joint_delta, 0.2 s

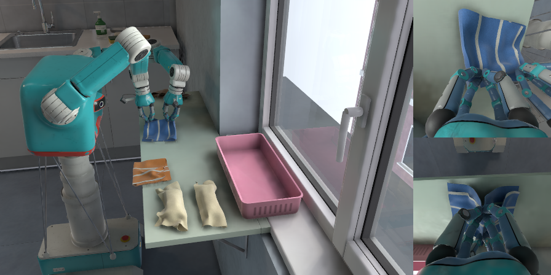R joints 133 21 -107 109 114 -52 56, 336 27 66, 11 -1 -99, 71 70 7, 0, tips 0 -6 124, 10 0 124, 0 6 125, -5 0 123. L joints 99 29 -81 84 -69 88 -62, 425 26 65, -26 0 -97, -69 -70 19, 3, tips 0 7 124, 8 0 122, 0 -9 122, -9 0 124. Torso joints 302. Base. Camera 376 -1494 768, 12 88 -47, 99 -14 -1

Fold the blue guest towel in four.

R500500501500502499499500t500525482i467500474m500467471r531500475 L504501500501499501504497t500473481i470500476m500529477r533500472 B500500500
